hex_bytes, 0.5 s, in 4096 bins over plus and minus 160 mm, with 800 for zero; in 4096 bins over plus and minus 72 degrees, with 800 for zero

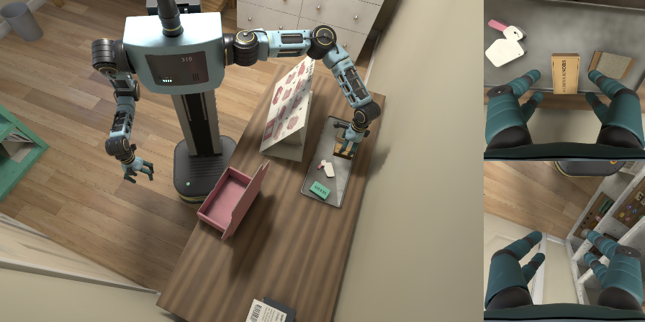R -433 1133 517, 14 98 -11, 99 -13 11, 61, tips 18 -38 131, 19 39 131, -19 38 131, -19 -39 131. L 452 1033 621, 0 100 0, 33 0 94, 65, tips 19 41 131, 19 -41 131, -19 -41 131, -19 41 131. Base. Camera 1113, 0 89 46, 100 0 0

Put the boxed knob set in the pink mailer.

8008008008008008007588008008008008008008008008008008008007E27E998180080080069F800800800800800800800800800800800800800800800
